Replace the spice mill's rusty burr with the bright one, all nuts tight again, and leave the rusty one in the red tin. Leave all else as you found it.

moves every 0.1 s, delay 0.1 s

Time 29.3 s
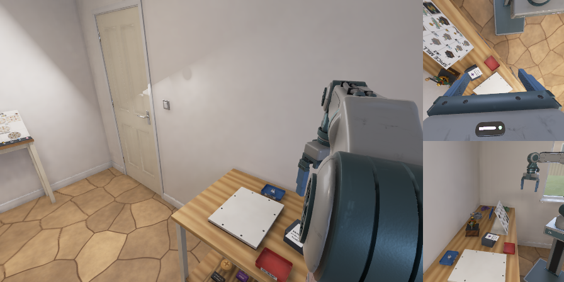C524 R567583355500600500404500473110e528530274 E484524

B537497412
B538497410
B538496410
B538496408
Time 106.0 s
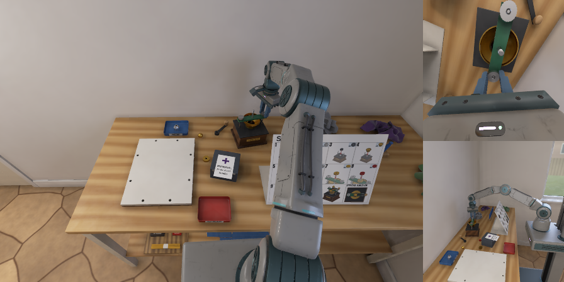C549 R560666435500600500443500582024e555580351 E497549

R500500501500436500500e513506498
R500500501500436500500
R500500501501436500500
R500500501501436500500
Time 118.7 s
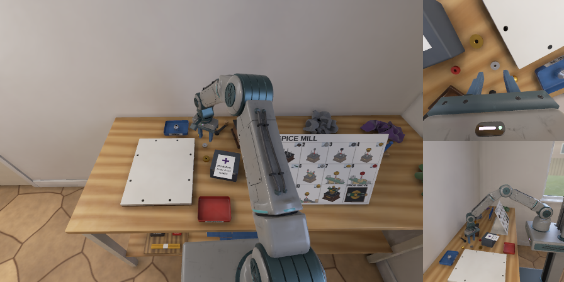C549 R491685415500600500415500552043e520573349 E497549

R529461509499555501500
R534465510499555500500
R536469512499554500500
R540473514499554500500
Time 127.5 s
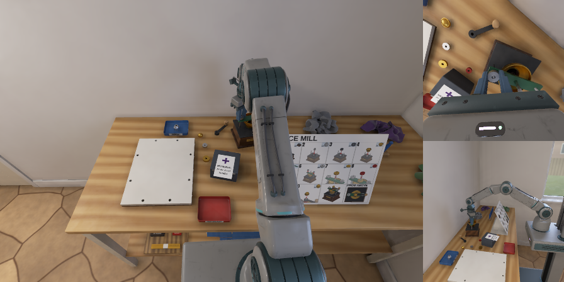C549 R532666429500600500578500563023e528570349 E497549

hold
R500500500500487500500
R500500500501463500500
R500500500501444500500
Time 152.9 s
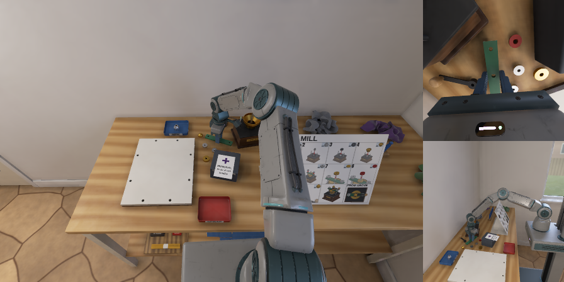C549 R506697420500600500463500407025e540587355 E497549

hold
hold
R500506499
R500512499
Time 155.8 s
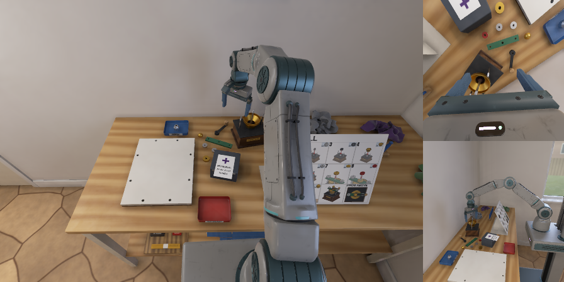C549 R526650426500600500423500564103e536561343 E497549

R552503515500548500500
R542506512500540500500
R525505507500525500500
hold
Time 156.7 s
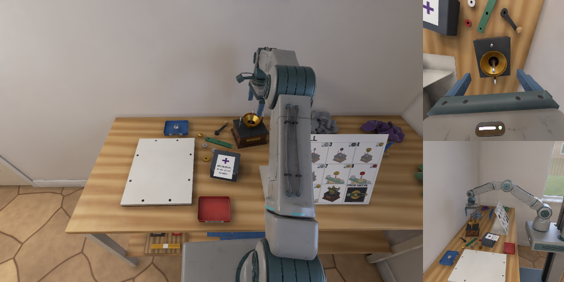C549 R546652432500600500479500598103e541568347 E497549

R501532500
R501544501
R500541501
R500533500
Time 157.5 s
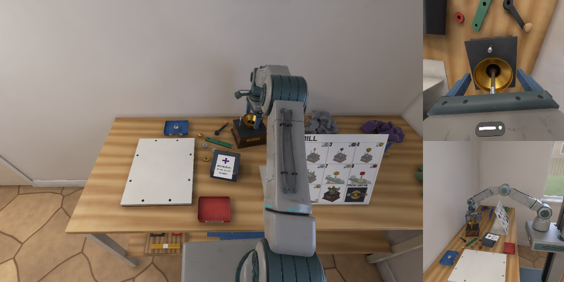C549 R546672432500600500479500598103e541576351 E497549

hold
R500500500500500500460
R500500500500500500460
R500500500500500500460
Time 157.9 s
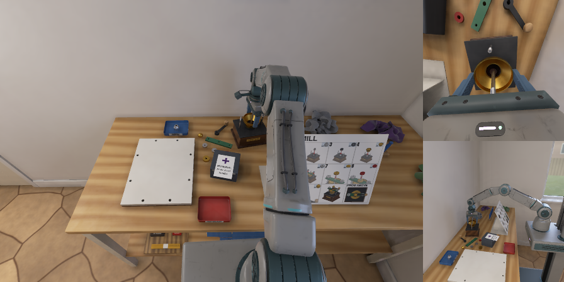C549 R546672432500600500479500598083e541576352 E497549

R500500500500500500490
R500500500500500500490
R500500500500500500490
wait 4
R500487499
R500474499
R500464500
R500464500
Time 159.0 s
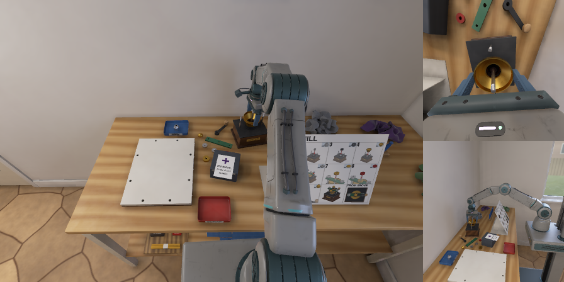C549 R546668432500600500479500598083e541574350 E497549

R500464500e502486493
R500465499e502487493
R501464499e501488493
R499464497e499487492
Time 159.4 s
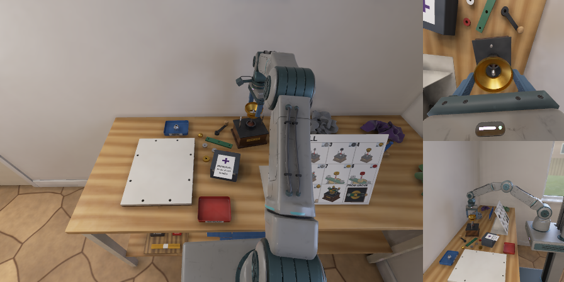C549 R546653432500600500479500598083e542568347 E497549

R497458485500499499500e498472482
R495453469
R493454452500498500500
R492462440
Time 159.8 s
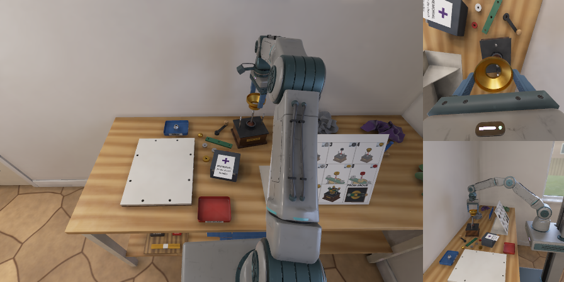C549 R545637426500600500478500598083e541557339 E497549

R491470434499498500500
R490473431
R489474430499498500500
R489475431
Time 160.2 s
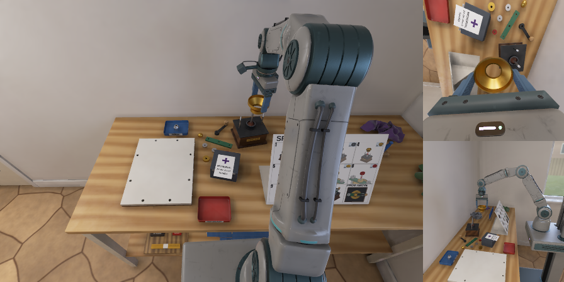C549 R542623401500600501476499597083e538536317 E497549

R490476431499498500500
R490477430499498500500
R490483429
R490492430499498501500
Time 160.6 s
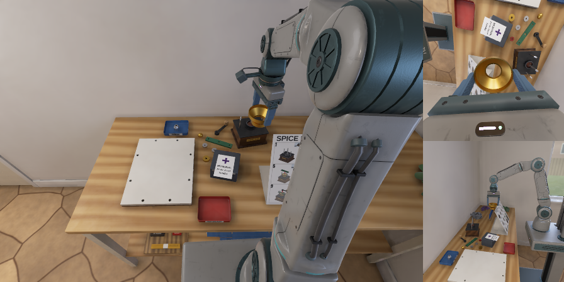C549 R538614374500600501473500596083e535524290 E497549

R490513436
R492534446499498500500
R495555464
R498565481499498500500
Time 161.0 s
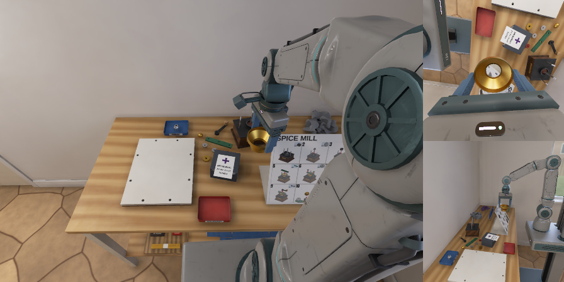C549 R534617348500600500471500596083e533520268 E497549

R499571493
R500572499500498500500
R500572500
R500571501501498500500
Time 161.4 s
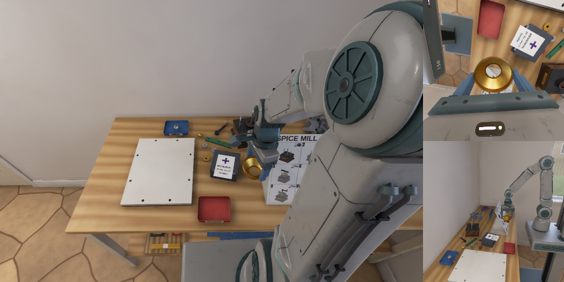C549 R534646343500600499469501595083e534522283 E497549

R500571501
R500570500500498501500
R500565501
R500555501500499500500
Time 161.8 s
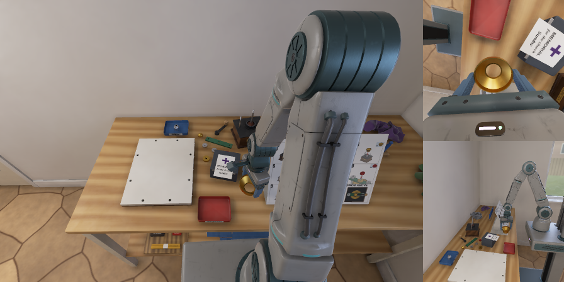C549 R534675343500600500466500594083e535533312 E497549

R500533501
R500512500
hold
hold
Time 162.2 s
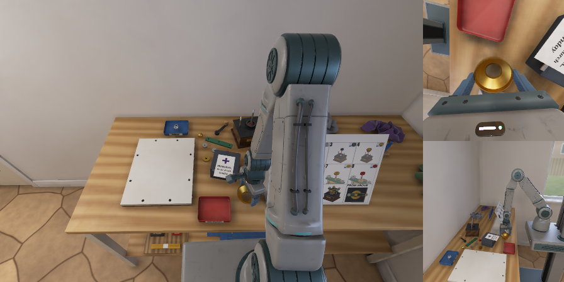C549 R534690343500600500465500594083e535544328 E497549

hold
R500506501
R501512501
R500513501500499499500
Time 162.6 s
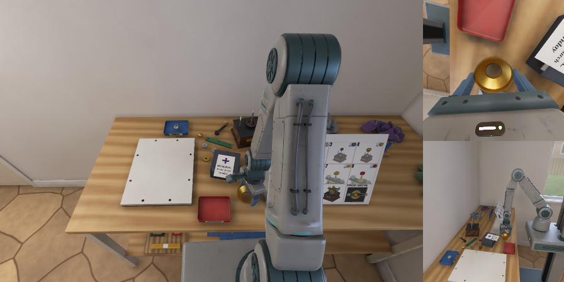C549 R534691343500600500466500594083e535545329 E497549

R500508500
hold
R500503499
hold
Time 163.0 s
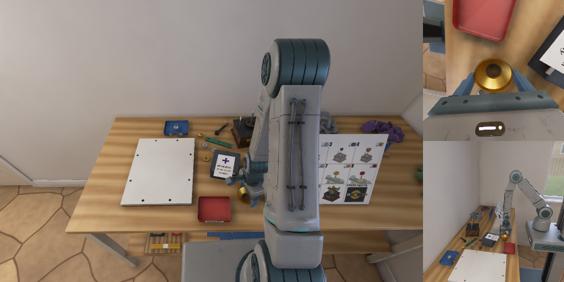C549 R534694343500600500465500594083e534547332 E497549

hold
R500502499
R500501499500500500520
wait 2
R500500500
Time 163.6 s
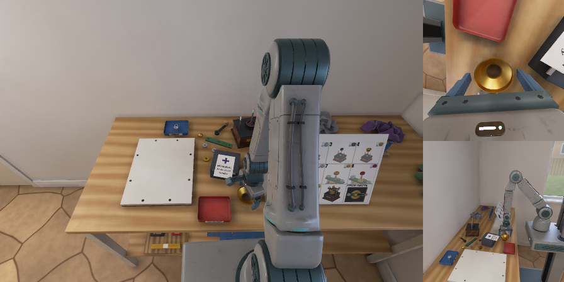C549 R534694343500600500465500594103e534547332 E497549

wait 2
R500491500
R500478500500501501500
R500457499500506502500
R500440499499511503500e512457440
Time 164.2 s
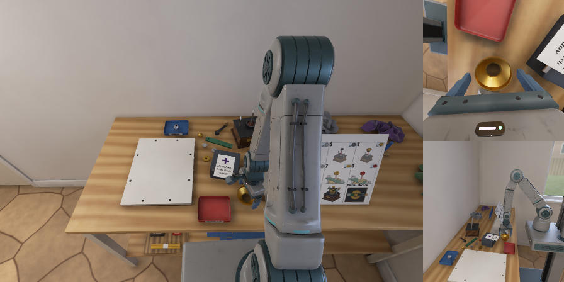C549 R534690343500600500465500594103e534544328 E497549

R499430499499514503500e510456428
R499428499499514503500e503462425
R499427500499515504500
R498427500499515504500
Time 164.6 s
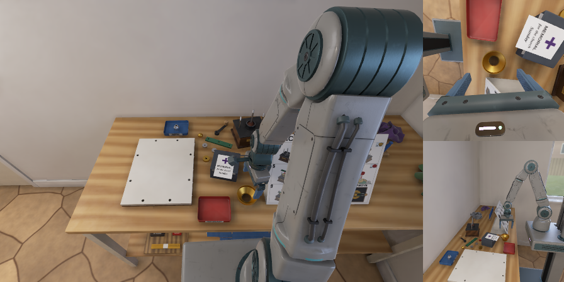C549 R533664343496600500482499598103e537527301 E497549

R499427500499515504500
R499428501499514504496
R499428506500514505500
R500429512500515505496
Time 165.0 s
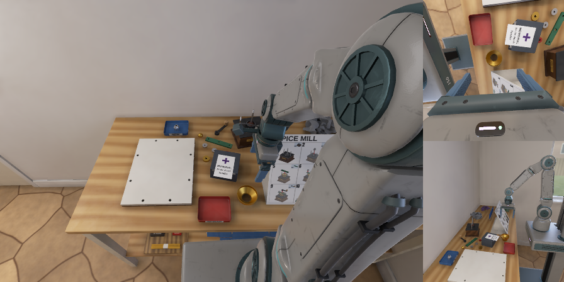C549 R533635343491600501502500600099e534521274 E497549

R502431521500515504500
R504435531500515504496
R506442543500514504500
R507450552501515504496
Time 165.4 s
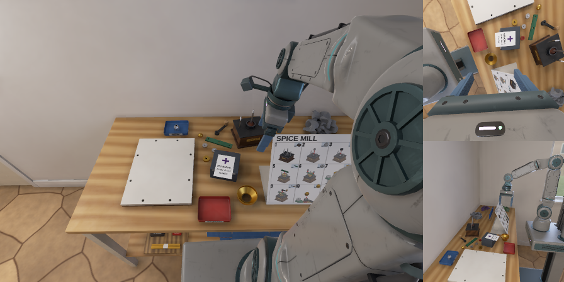C549 R534607351485599504522499597091e532520265 E497549

R508458560501515504500
R509464565501515504496
R510468568502515504500
R510471569502515504495
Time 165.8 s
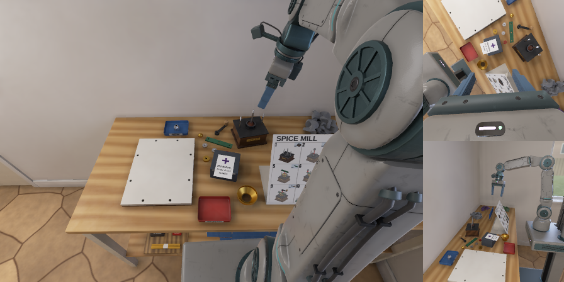C549 R537589373482598508542500591083e536521281 E497549

R510471569503515503500
R510473570503514503496
R510479569503514503500
R511487568503514503496
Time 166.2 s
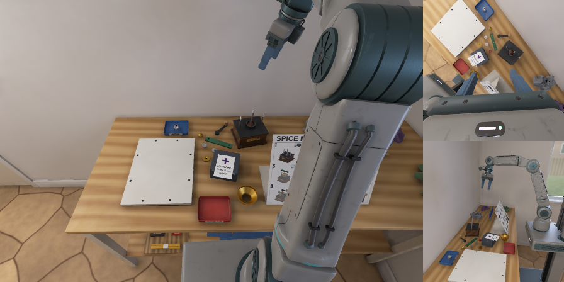C549 R540577400480597515559500581074e540529304 E497549

R510506564503514503500
R508528559503515503496
R506550544503515503500
R504564526504515503500
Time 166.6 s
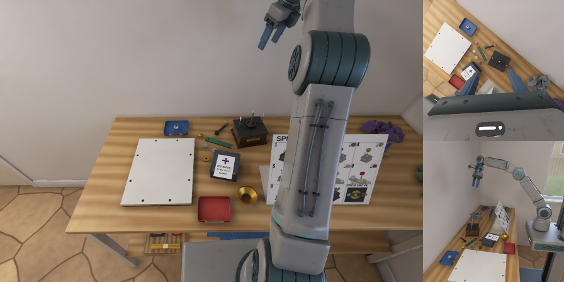C549 R544578425479595522574500568066e544544327 E497549

R502571511504515502500
R501573504504515502500e499492490
R501575504504515501500
R501574502504515501497
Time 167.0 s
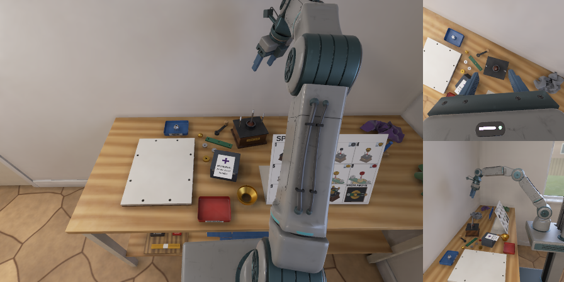C549 R545605432481594530586500551066e543544327 E497549

R501573501504515501500
R501573501504515502500
R502568502504514501500
R502559502503512501500
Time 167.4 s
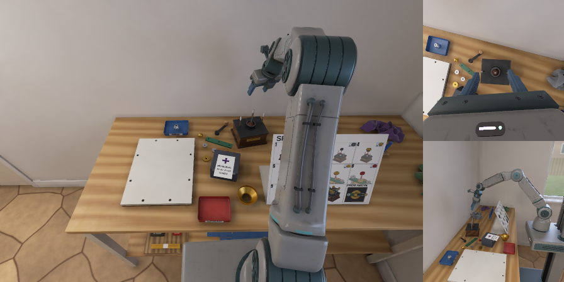C549 R546634433487591538595500533063e542546329 E497549

R500538501502508500500
R500517500
hold
hold
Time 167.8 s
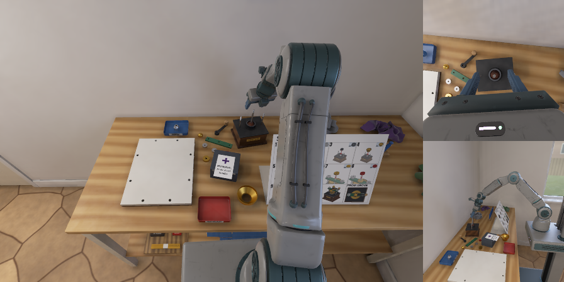C549 R546651433491590542598500521063e541550334 E497549

hold
R501515500
R501530500
R501541500
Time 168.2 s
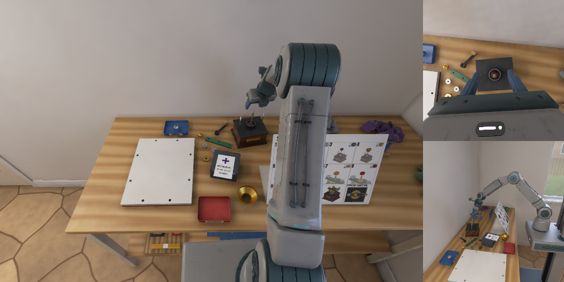C549 R546652433491590543598500521063e541551335 E497549

R500541500
R500541499
R500539500e513521514
R500531500e511518511
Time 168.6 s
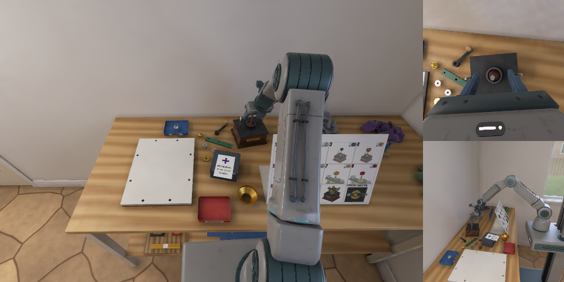C549 R546669433491590542598500521063e544559341 E497549

R500520500e507512507
R500509500e502506504
R500503500e501502502
hold
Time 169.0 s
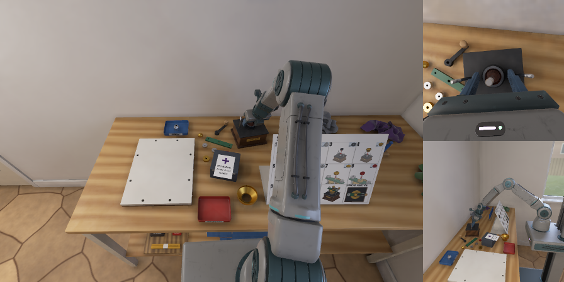C549 R546679433491590542598500521063e547564344 E497549

hold
hold
R500500500500500500460
R500500500500500500460
R500500500500500500460
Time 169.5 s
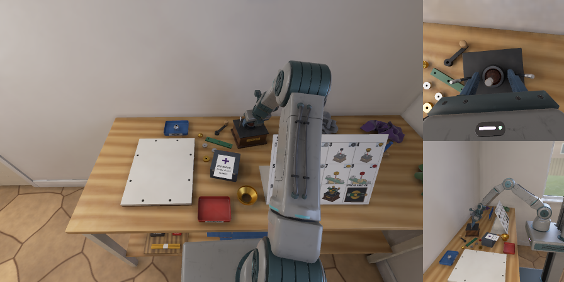C549 R546679433491590542598500521054e547564344 E497549

R500500500500500500490
R500500500500500500490
R500500500500500500490
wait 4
R500486500
R500472500
R500462499
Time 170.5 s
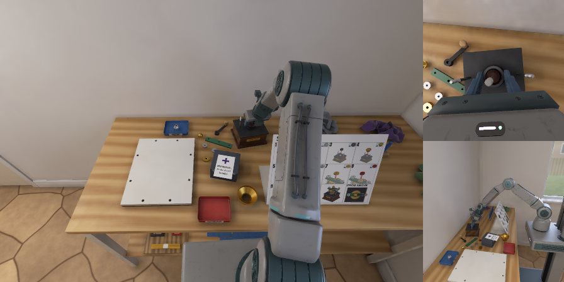C549 R546678433491590542598500521046e546563343 E497549

R500462499
R500462500
R500461500
R500462499
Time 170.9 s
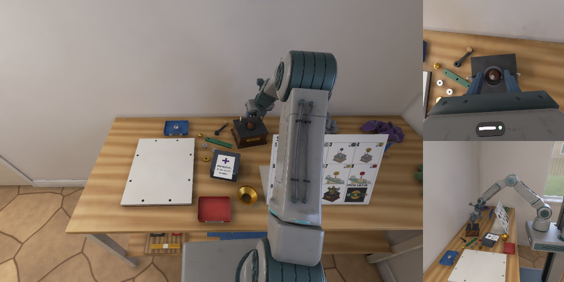C549 R547662433491590543598500521046e543555338 E497549

R497464501500499500500
R481472508500494500500
R463484516500489500500
R448505522500486500500
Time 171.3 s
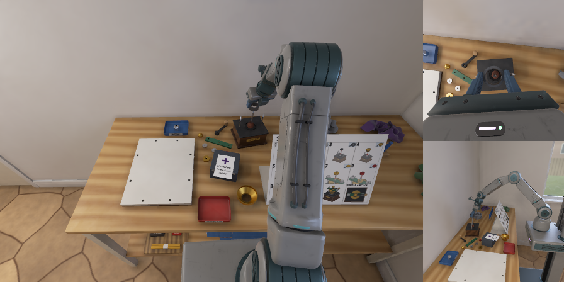C549 R544648434490590542597500524046e540550334 E497549

R443521525500486500500
R442533525501485500500
R444538524501485501500
R449544522501485501500e491546528
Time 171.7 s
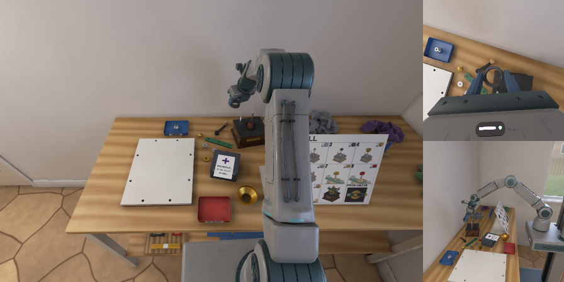C549 R522654443482590539590500543046e534559342 E497549

R455549520500485500500e492551527
R462555516501485500500
R469559512501485501500
R481559507501487501500
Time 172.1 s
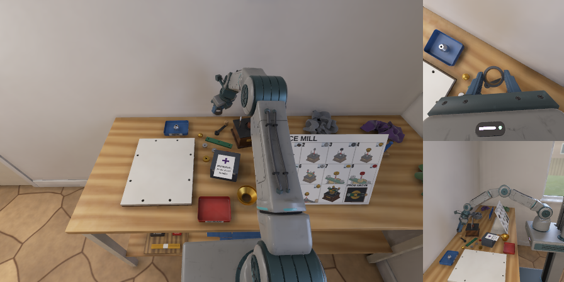C549 R503674451474590534579500561046e529580353 E497549

R491552504501489501500
R497531502501493500500
R500512501
hold
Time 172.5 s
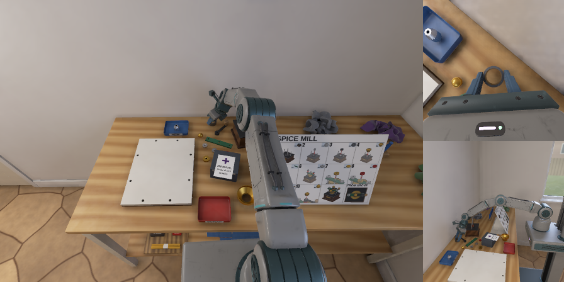C549 R497695453468590530569500573046e529599359 E497549

hold
hold
R500506500
R500512500
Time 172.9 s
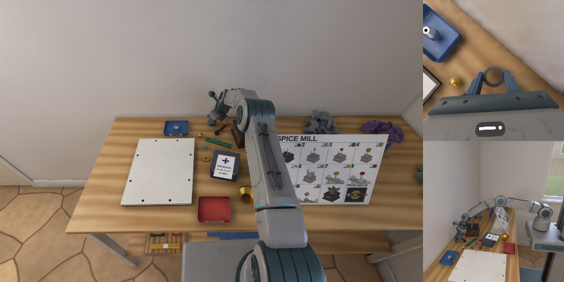C549 R497695453468590530568500573046e529599359 E497549

R500514500
R501508500
R501503500
hold
